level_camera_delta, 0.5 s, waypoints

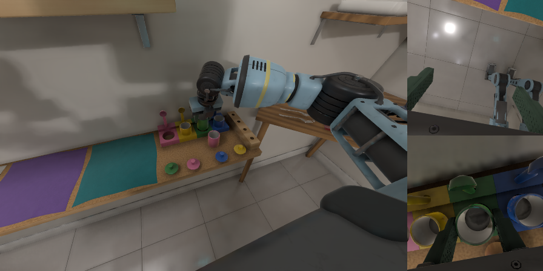R -4 359 448, -12 94 33, 94 0 33, 47. L -401 201 -10, 0 100 0, 94 0 35, 110. Base. Head -20 46. Camera 441, 0 72 70, 100 0 0

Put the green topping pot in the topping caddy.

R500510500500500500495 L500500500 B500500500
